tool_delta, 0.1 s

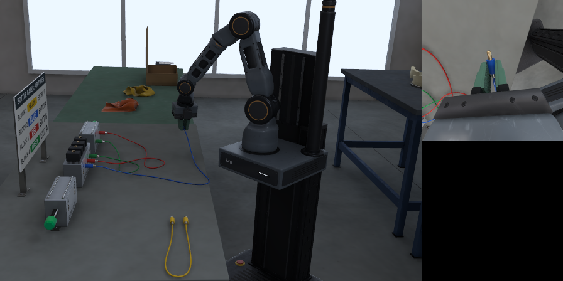R -92 610 2002, -6 98 19, 94 -1 35, 13. Base. Camera 699, 1 32 95, 100 -4 0

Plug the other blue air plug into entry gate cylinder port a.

R515481497503500488487 B500500500
